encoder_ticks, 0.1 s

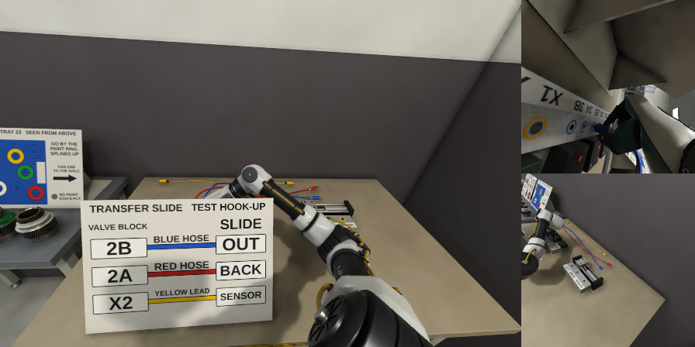R joints 20 54 102 98 -72 -110, 529 -341 68, 73 16 -66, -24 97 -4, 3, tips 16 35 124, 16 60 125, 7 45 63, -10 43 56, -22 42 50. Torso joints 300. Base. Head -50 30. Camera 85 -74 560, 53 -66 -54, -76 -65 5
2275,2664,3209,3160,1226,802,3,16,35,124,16,60,125,7,45,63,-10,43,56,-22,42,50,300,0,0,2048,1484,2388

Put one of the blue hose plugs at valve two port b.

2280,2666,3211,3160,1223,807,7,16,31,124,16,64,125,7,45,63,-10,44,55,-21,41,51,300,0,0,2048,1485,2388
